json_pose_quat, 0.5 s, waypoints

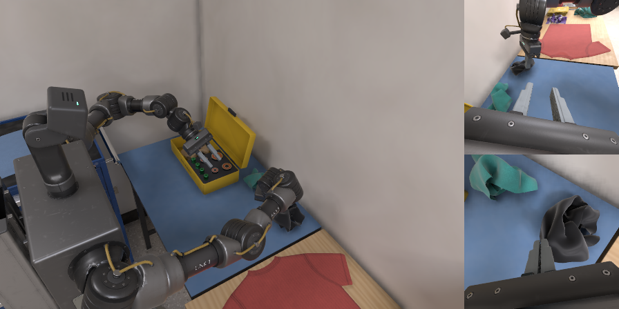R 689 -24 77, 24 21 -95, 68 -73 1, 2. L 548 167 221, 29 -80 -53, -94 -15 -29, 33. Base. Camera 88 -672 1072, 41 64 -65, 85 -52 3
{"right": {"position": [0.689, -0.024, 0.077], "rotation": [0.056, -0.918, -0.362, -0.153], "gripper": 0.002}, "left": {"position": [0.548, 0.167, 0.221], "rotation": [0.206, 0.616, -0.619, 0.441], "gripper": 0.033}, "base": [0.000, 0.000, 0.000]}

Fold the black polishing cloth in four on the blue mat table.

{"right": {"position": [0.662, -0.032, 0.094], "rotation": [0.062, -0.892, -0.416, -0.166], "gripper": 0.000}, "left": {"position": [0.548, 0.167, 0.220]}}
